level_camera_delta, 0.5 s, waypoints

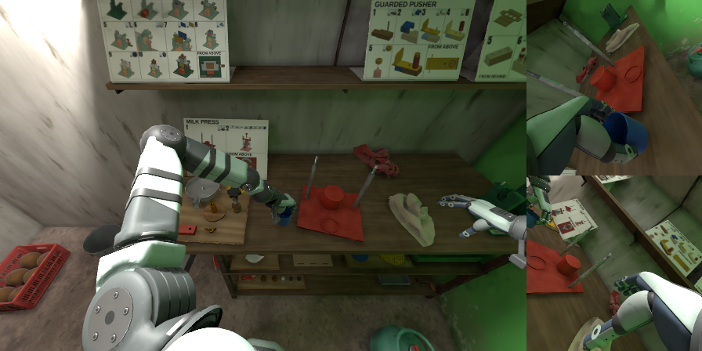R 541 467 310, -14 91 39, -31 -41 86, 81, tips 13 -10 103, 18 89 104, 3 90 105, -11 90 102. L 83 617 428, 0 100 1, -85 0 -53, 50, tips 13 -6 105, 17 -68 105, 3 -69 105, -10 -63 102. Base. Head 37 44. Camera 710, 0 69 72, 100 0 0

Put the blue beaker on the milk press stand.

R501500500t500500500 L655492501500494499485t500481499i499511499m500507499r500502500 B500500500
